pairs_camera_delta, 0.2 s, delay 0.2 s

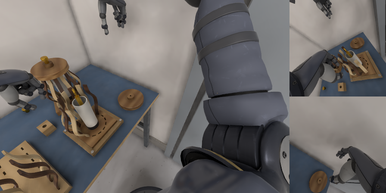R -124 -280 512, 0 68 74, 53 -62 57, 72, tips 15 3 125, 24 90 126, 7 90 125, -10 40 66, -21 39 59. L -321 13 378, 2 61 79, -28 76 -58, 12, tips 15 -28 125, 15 -65 125, 7 -43 74, -10 -40 66, -21 -40 59. Base. Camera 568, 0 -68 -73

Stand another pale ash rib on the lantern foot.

R: position x=+0 y=+0 z=+0 rotation rx=+0.1 ry=+0.0 rz=+0.0 thumb thumb_x=+0 thumb_y=+0 thumb_z=+0 index index_x=+0 index_y=+0 index_z=+0 middle middle_x=+0 middle_y=+0 middle_z=+0 ring ring_x=+0 ring_y=+0 ring_z=+0 little little_x=+0 little_y=+0 little_z=-1 | L: position x=-33 y=+68 z=-52 rotation rx=-0.6 ry=+6.9 rz=+6.9 grip=+1 thumb thumb_x=+0 thumb_y=+0 thumb_z=+0 index index_x=+0 index_y=+0 index_z=+0 middle middle_x=+0 middle_y=+0 middle_z=+0 ring ring_x=+0 ring_y=+0 ring_z=-1 little little_x=+0 little_y=+0 little_z=+0
